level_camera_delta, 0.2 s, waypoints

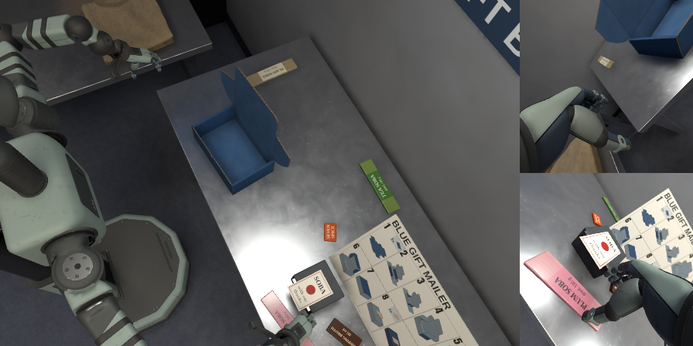R 142 1212 44, -1 100 -1, 79 2 61, 68, tips 13 -1 104, 18 79 105, 3 80 105, -11 80 102. L -334 1137 837, -1 100 1, -91 0 -42, 70, tips 13 2 104, 18 -81 106, 3 -80 106, -10 -81 102. Base. Camera 2097, 4 92 39, 100 -4 0

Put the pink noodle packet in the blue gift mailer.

R500542499500500500504t500498500i500502500m500502500r500501500 L499500501500500500499t500500500i500500500m500500500r500500500 B500500500
